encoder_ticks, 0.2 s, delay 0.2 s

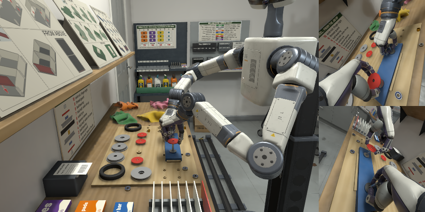R joints 61 49 -89 110 61 -36 5, 473 -82 36, 3 7 -100, 48 87 8, 4, tips 17 32 106, 19 55 108, 7 45 62, -10 43 56, -22 42 51. L joints 29 30 -43 120 36 -80 16, 471 67 88, -1 0 -100, -77 64 1, 43, tips 16 -19 124, 24 -77 125, 6 -77 125, -10 -43 56, -22 -42 51. Torso joints 758. Base. Camera 550 966 522, -2 -96 -29, -100 3 -2
2741,2600,1031,3300,2746,1642,2104,4,17,32,106,19,55,108,7,45,62,-10,43,56,-22,42,51,2375,2393,1560,3408,2454,1143,2229,43,16,-19,124,24,-77,125,6,-77,125,-10,-43,56,-22,-42,51,758,0,0,2048

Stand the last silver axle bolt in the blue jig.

2778,2618,1080,3354,2727,1558,2217,14,17,27,106,18,66,107,7,44,72,-10,41,64,-21,40,57,2369,2395,1561,3401,2453,1159,2224,29,16,-30,122,22,-70,124,6,-73,124,-10,-43,56,-21,-41,52,758,0,0,2048
